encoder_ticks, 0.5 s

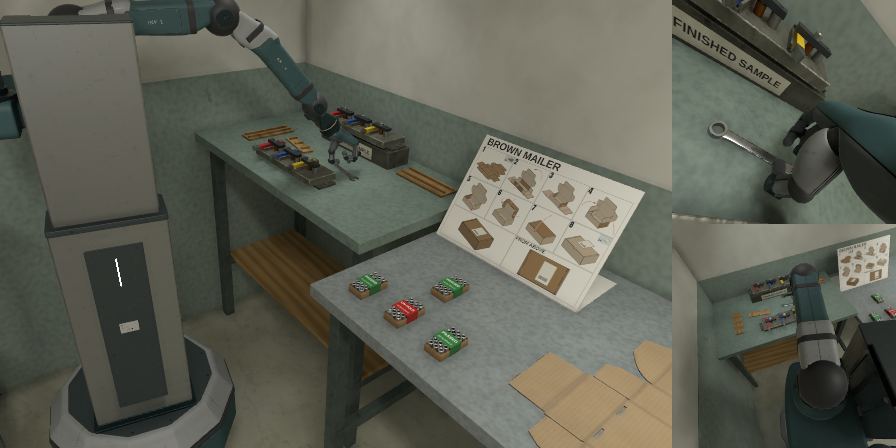R joints 91 79 61 4 4, 64 -705 874, 4 2 -100, -8 -100 -3, 13, tips 17 27 106, 18 66 108, 7 43 74. Torso joints 820. Base. Camera -1326 -35 1536, 79 -37 -50, -40 -91 4
3084,2944,2747,2096,2095,13,17,27,106,18,66,108,7,43,74,820,0,0,2048

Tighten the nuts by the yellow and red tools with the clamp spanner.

3086,2991,2702,2094,2094,13,17,27,106,18,66,108,7,43,74,820,0,0,2048
